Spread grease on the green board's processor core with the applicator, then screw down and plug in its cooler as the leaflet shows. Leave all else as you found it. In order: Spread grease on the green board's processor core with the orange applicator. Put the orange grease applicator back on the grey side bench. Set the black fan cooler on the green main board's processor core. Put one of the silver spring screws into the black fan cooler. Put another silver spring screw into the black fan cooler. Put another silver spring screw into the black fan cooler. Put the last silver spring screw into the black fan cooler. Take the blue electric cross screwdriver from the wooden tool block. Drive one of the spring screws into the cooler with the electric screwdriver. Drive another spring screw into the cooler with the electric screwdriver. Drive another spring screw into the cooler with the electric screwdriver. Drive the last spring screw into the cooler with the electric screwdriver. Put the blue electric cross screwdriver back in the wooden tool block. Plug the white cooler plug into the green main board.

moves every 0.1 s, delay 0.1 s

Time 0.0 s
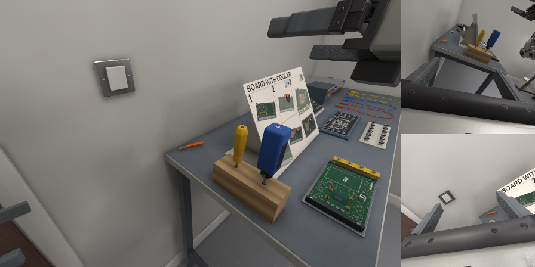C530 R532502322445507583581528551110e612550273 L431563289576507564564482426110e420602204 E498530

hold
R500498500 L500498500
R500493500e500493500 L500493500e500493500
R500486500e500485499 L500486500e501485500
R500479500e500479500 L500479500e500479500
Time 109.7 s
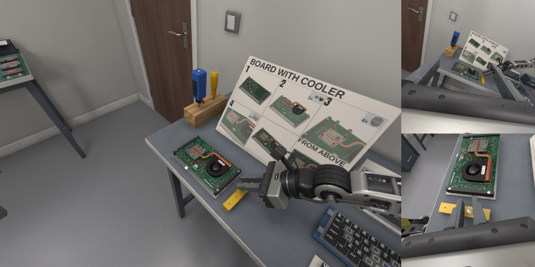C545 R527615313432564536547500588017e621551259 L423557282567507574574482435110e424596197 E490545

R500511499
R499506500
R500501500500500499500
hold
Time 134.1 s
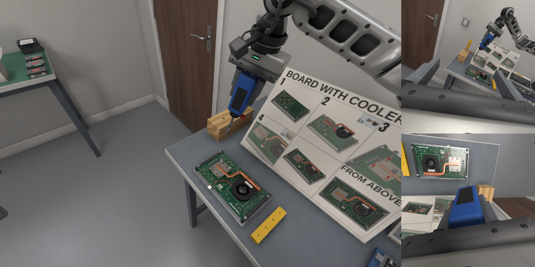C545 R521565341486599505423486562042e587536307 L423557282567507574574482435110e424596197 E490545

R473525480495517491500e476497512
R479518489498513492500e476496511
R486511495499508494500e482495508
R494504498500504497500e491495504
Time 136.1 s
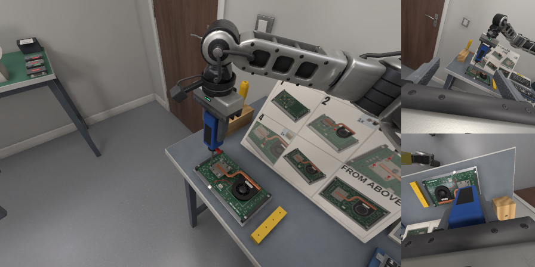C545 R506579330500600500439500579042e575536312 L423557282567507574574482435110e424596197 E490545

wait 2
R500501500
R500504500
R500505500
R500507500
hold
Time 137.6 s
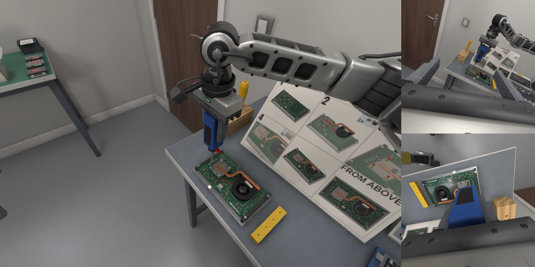C545 R506579330501600501439500579042e574536312 L423557282567507574574482435110e424596197 E490545

hold
hold
hold
hold
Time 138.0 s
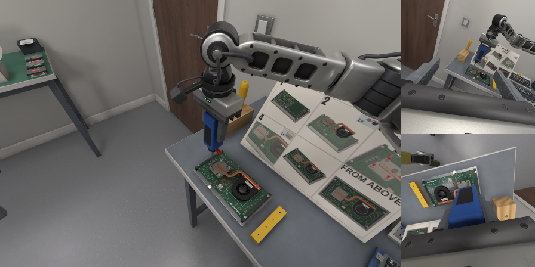C545 R506579330501600501439500579042e574536312 L423557282567507574574482435110e424596197 E490545

hold
hold
hold
hold
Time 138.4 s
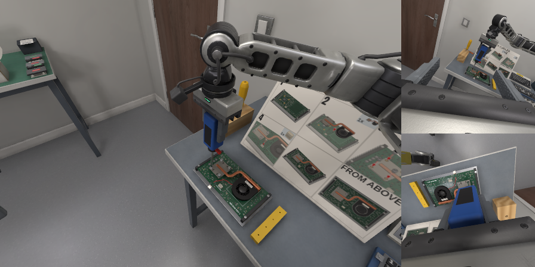C545 R506579330501600500439500579042e574536312 L423557282567507574574482435110e424596197 E490545

hold
hold
hold
hold
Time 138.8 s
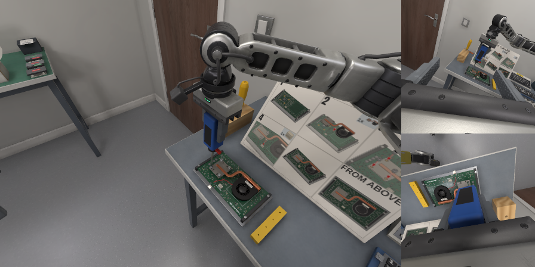C545 R506579330501600501438500578042e574536312 L423557282567507574574482435110e424596197 E490545

hold
hold
hold
hold
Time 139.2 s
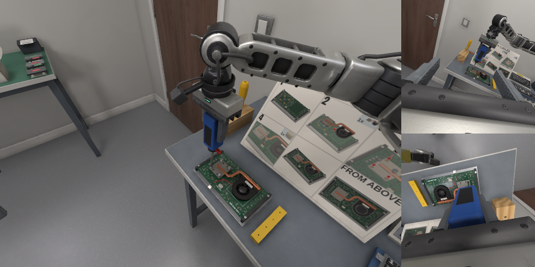C545 R506579330501600501437500578042e574536312 L423557282567507574574482435110e424596197 E490545

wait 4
R500500500499501501500
R501494500499499501500
R507488500
R515483499500501500500
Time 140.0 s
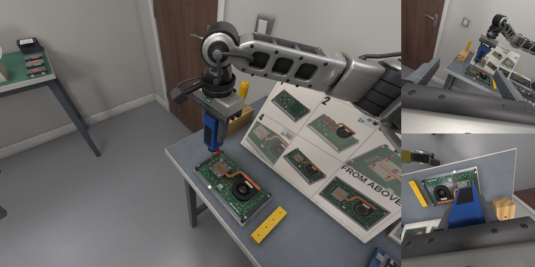C545 R506578330500600500437500577042e576535312 L423557282567507574574482435110e424596196 E490545

R527489497500502500500
R536498498500502500500
R529505498500502500500
R516509499
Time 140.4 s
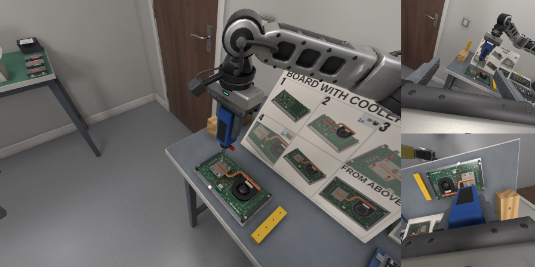C545 R518576329500600500439500579042e587535307 L423557282567507574574482435110e424596197 E490545

R505508499
R501506500
hold
hold
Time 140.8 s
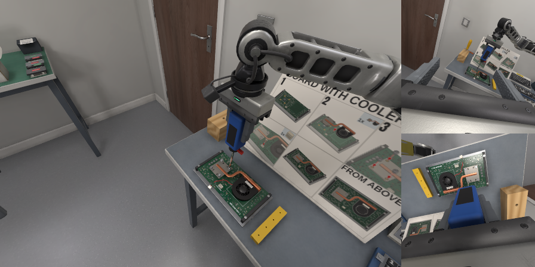C545 R521579329500600500439500579042e588536306 L423557282567507574574482435110e424596197 E490545

hold
R500500500
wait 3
R500503500
R500505500
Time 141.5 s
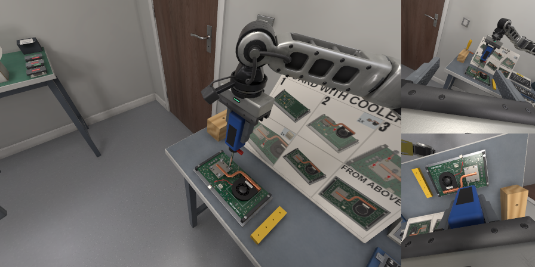C545 R521579329500600500439500579042e588536306 L423557282567507574574482435110e424596197 E490545

R500507500
R500509500
hold
hold
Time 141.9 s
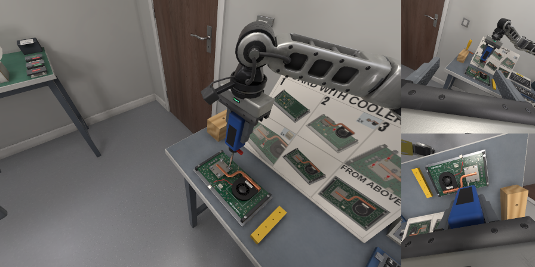C545 R521579329500600501439500579042e588536307 L423557282567507574574482435110e424596197 E490545

hold
hold
hold
hold
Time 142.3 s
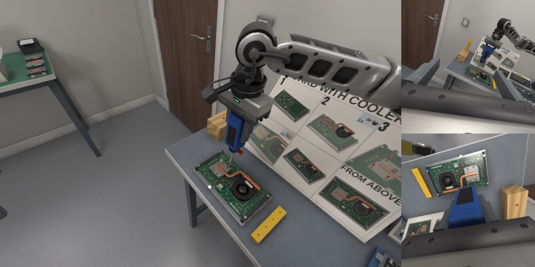C545 R521579329500600501439500579042e588536307 L423557282567507574574482435110e424596197 E490545

hold
hold
hold
hold
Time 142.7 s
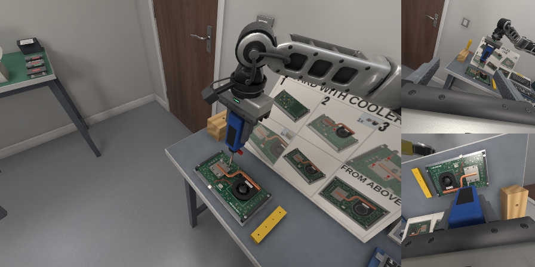C545 R521579329500600501439500579042e588536307 L423557282567507574574482435110e424596197 E490545

hold
hold
hold
hold
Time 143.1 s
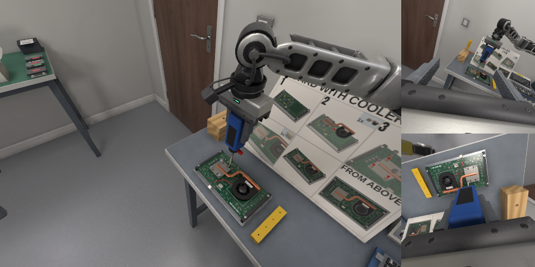C545 R521579329500600501439500579042e588536307 L423557282567507574574482435110e424596197 E490545

hold
hold
hold
hold
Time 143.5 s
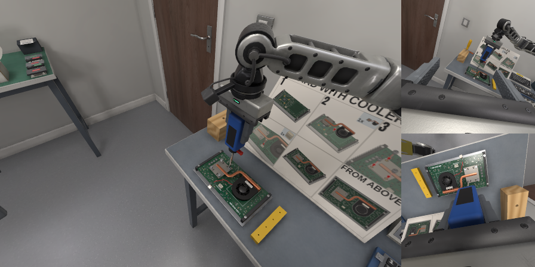C545 R520579329500600501439500579042e588536307 L423557282567507574574482435110e424596197 E490545

hold
hold
hold
hold
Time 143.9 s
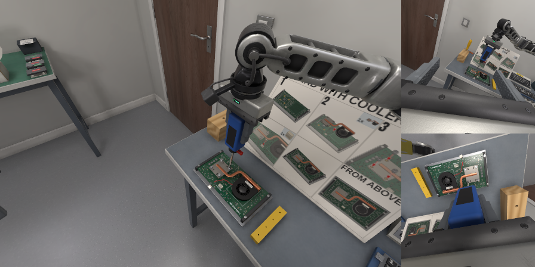C545 R520579329500600501438500579042e588536307 L423557282567507574574482435110e424596197 E490545

hold
hold
hold
hold
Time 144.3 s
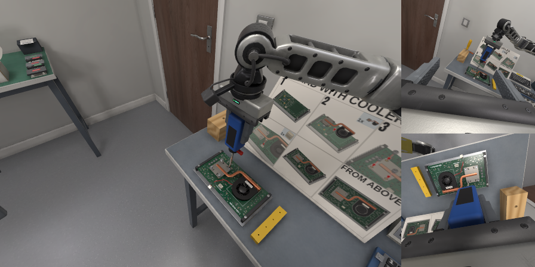C545 R520579329500600501437500578042e588536307 L423557282567507574574482435110e424596197 E490545

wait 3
R500501500499500500500
R500496500499499500500
R497489497
R492484493500501500500
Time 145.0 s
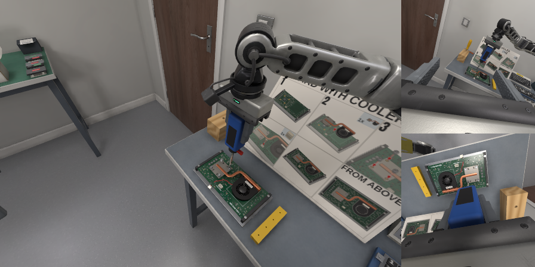C545 R520579329500600500437500577042e587535306 L423557282567507574574482435110e424596197 E490545

R483488487500502500500
R477497483500502500500
R481505486
R490509493500501500500
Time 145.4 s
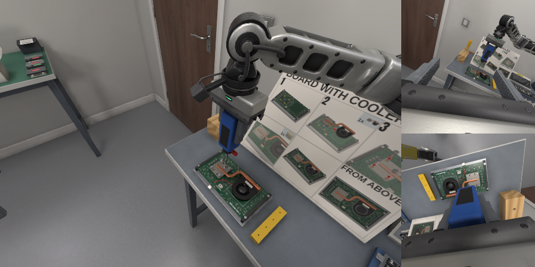C545 R513576323500600500438500579042e582535309 L423557282567507574574482435110e424596197 E490545

R497509497
R500506499
hold
hold
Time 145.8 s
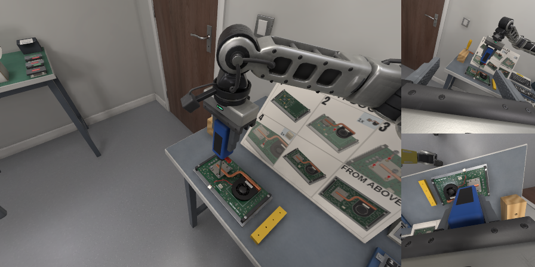C545 R512579322500600500439500579042e581536309 L423557282567507574574482435110e424596197 E490545

hold
R500503500
R500505500
R500507500
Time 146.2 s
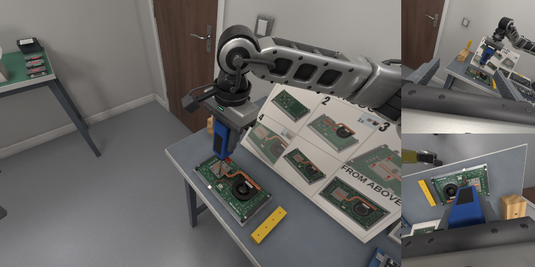C545 R512579322500600500439500579042e581537310 L423557282567507574574482435110e424596197 E490545

R500509500
hold
hold
hold
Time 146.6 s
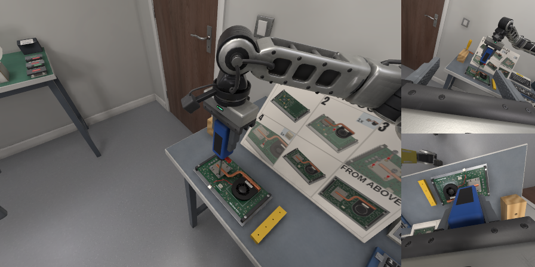C545 R512579323500600500439500579042e581537310 L423557282567507574574482435110e424596197 E490545

hold
hold
hold
hold
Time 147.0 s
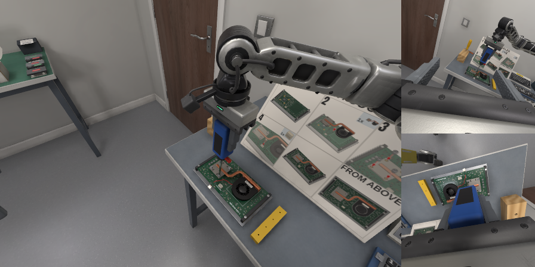C545 R512579323500600500439500579042e581537310 L423557282567507574574482435110e424596197 E490545

hold
hold
hold
hold
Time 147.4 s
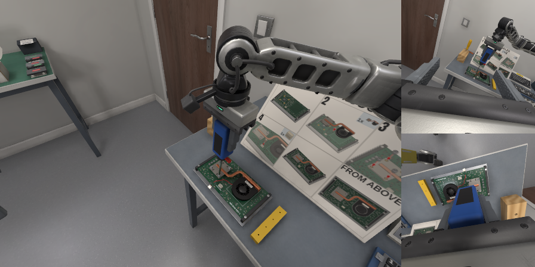C545 R512579323500600500439500579042e581537310 L423557282567507574574482435110e424596197 E490545

hold
hold
hold
hold
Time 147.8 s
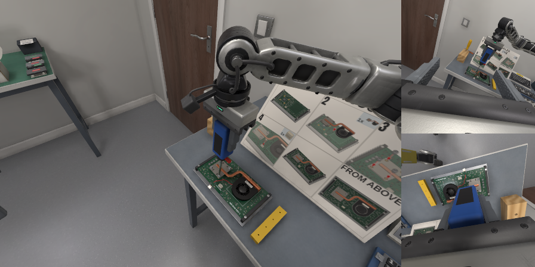C545 R512579323500600500439500579042e581537310 L423557282567507574574482435110e424596197 E490545

hold
hold
hold
hold
hold
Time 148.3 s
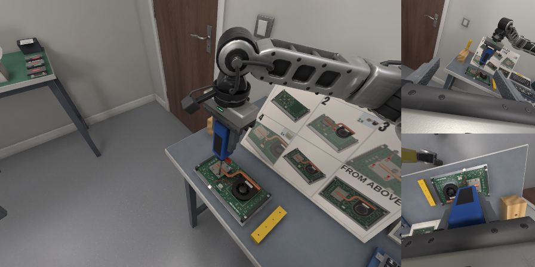C545 R512580323500600500438500578042e581537310 L423557282567507574574482435110e424596197 E490545

hold
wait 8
R500501500500501501500
R501495501500499501500
R502489507
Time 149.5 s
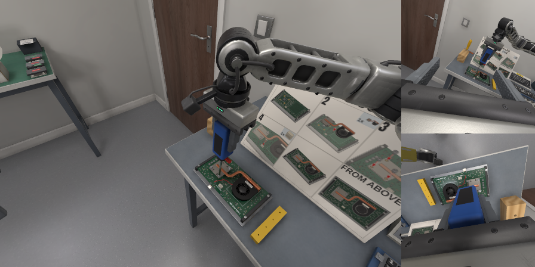C545 R512579322500600500437500577042e582537309 L423557282567507574574482435110e424596197 E490545

R503483515500501500500
R505489526500502499500
R506498534500503500500
R506505528
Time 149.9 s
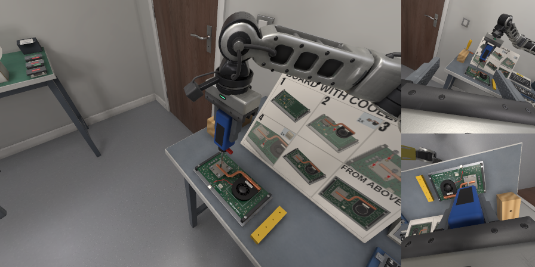C545 R513575330500600500438500579042e581534310 L423557282567507574574482435110e424596197 E490545

R504509516
R501508505
R500506501
hold
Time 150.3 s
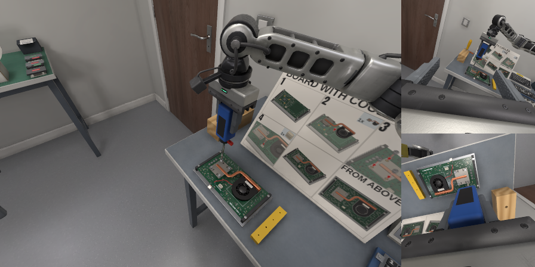C545 R515579336500600500439500579042e581536310 L423557282567507574574482435110e424596197 E490545

hold
R500503500
R500505500
R500507500
R500509500
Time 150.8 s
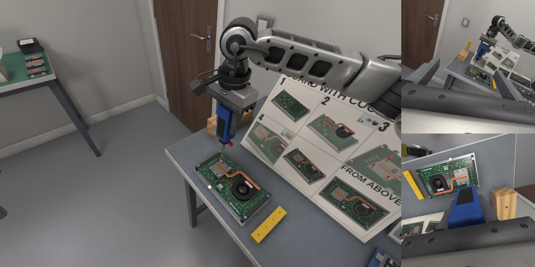C545 R515579337500600500439500579042e581536310 L423557282567507574574482435110e424596197 E490545

hold
hold
hold
hold
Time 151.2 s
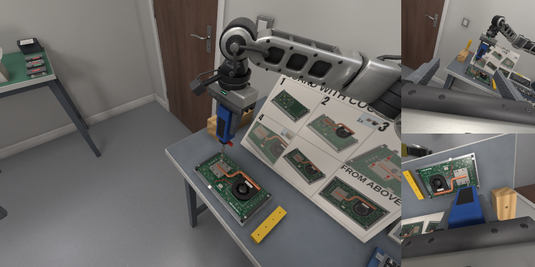C545 R515579337500600500439500579042e581536310 L423557282567507574574482435110e424596197 E490545

hold
hold
hold
hold
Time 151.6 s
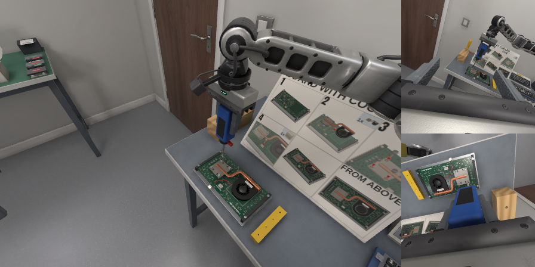C545 R515579337500600500439500579042e581536310 L423557282567507574574482435110e424596197 E490545

hold
hold
hold
hold
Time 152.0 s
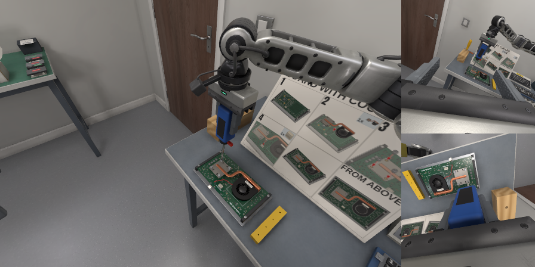C545 R515579337500600500439500579042e581536310 L423557282567507574574482435110e424596197 E490545

hold
hold
hold
hold
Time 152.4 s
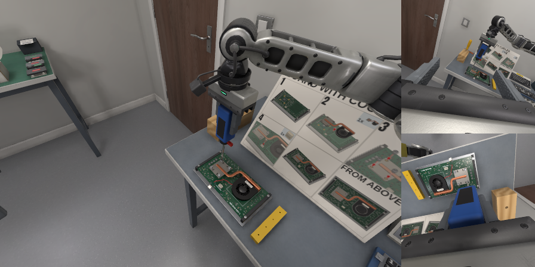C545 R515580337500600500439500579042e581536310 L423557282567507574574482435110e424596197 E490545

hold
hold
hold
hold
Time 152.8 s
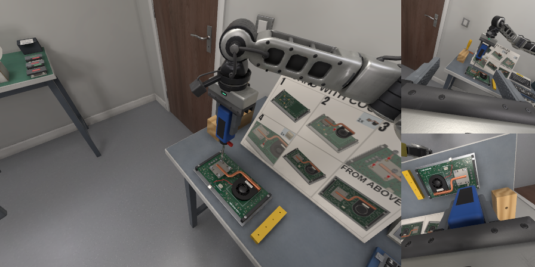C545 R515580337500600501438500579042e581536310 L423557282567507574574482435110e424596197 E490545

hold
hold
hold
hold
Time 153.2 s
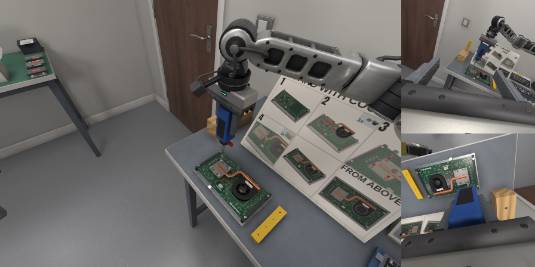C545 R515580337500600501437500578042e581536310 L423557282567507574574482435110e424596197 E490545

hold
hold
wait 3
R500500500499501500500
R500494501500499501500
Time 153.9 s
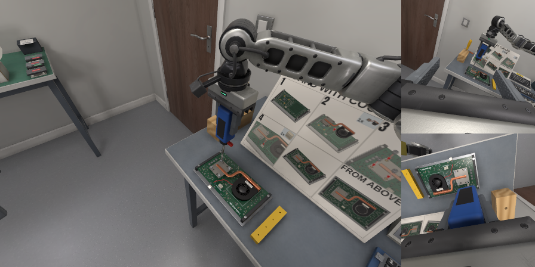C545 R515580337500600501437500578042e581536310 L423557282567507574574482435110e424596197 E490545

R498484506
R495473515502502503500
R492469528503502505500
R491468539504501506500
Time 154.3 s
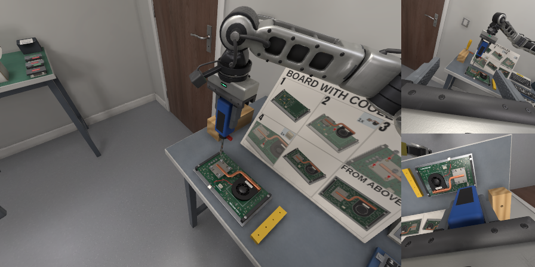C545 R513573341497600502438497578042e578532311 L423557282567507574574482435110e424596197 E490545

R493469546503500506500
R498472548502499505500
R507482549500498501500
R515495549499499496500
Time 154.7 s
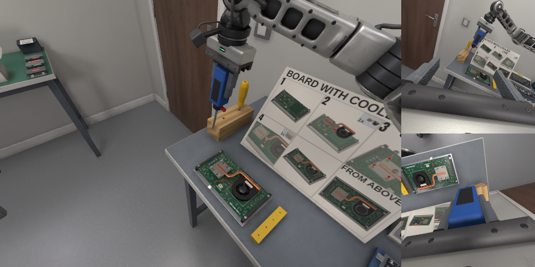C545 R511560360489599505438490578042e569526314 L423557282567507574574482435110e424596197 E490545

R519508544498501493500
R519515537498502492500
R514519524498502494500
R507520511
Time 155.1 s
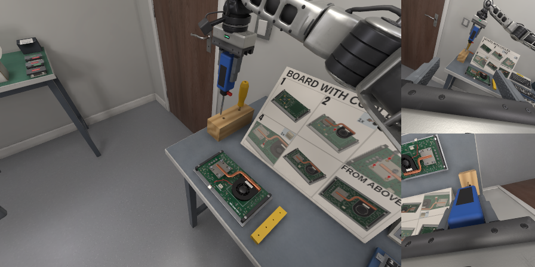C545 R519564377498600501439499579042e554523316 L423557282567507574574482435110e424596197 E490545

R503518503
R501513500
R500507499
hold
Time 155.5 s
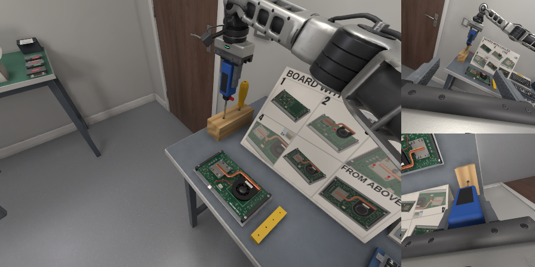C545 R520571379500600500439500579042e554526316 L423557282567507574574482435110e424596197 E490545

hold
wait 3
R499498500
hold
hold
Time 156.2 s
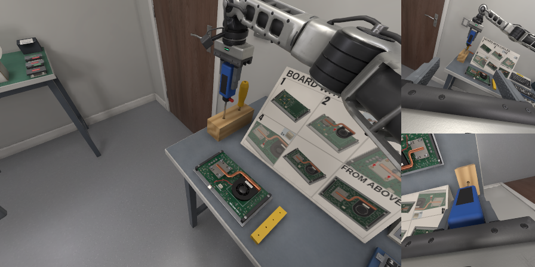C545 R520571379500600500439500579042e554526316 L423557282567507574574482435110e424596197 E490545

hold
R500509499
R500521499
R501529500
R500529500
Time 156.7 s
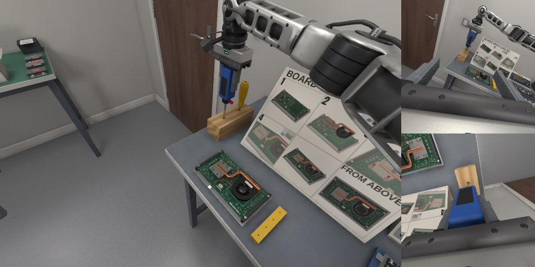C545 R520577379500600501439499579042e555530316 L423557282567507574574482435110e424596197 E490545

R500521499
R500512500
R500505500
hold
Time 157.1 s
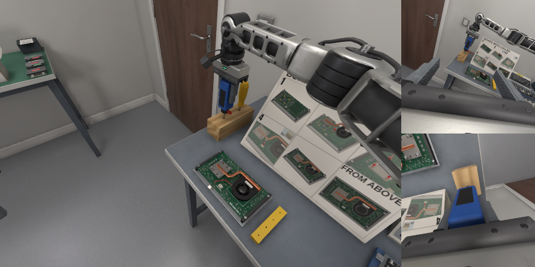C545 R520585379500600500439500579042e555533316 L423557282567507574574482435110e424596197 E490545

hold
hold
R500500500500500499520
hold
R500499499500500500500
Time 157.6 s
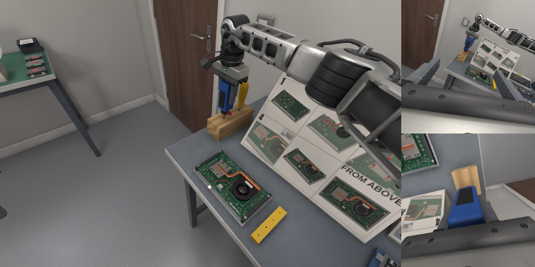C545 R520586379500600500439500579061e555533316 L423557282567507574574482435110e424596197 E490545

hold
hold
hold
hold
hold
